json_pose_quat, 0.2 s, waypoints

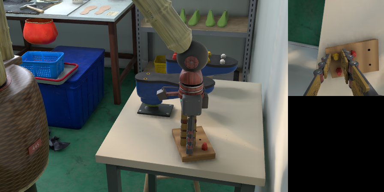R 655 150 46, 0 0 -100, -39 92 0, 29. Camera 907 -718 697, -36 80 -48, 92 40 -3
{"arm": {"position": [0.655, 0.150, 0.046], "rotation": [0.001, 0.199, -0.980, 0.001], "gripper": 0.029}}

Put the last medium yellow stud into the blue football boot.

{"arm": {"position": [0.655, 0.150, 0.040], "rotation": [0.000, 0.199, -0.980, 0.001], "gripper": 0.000}}
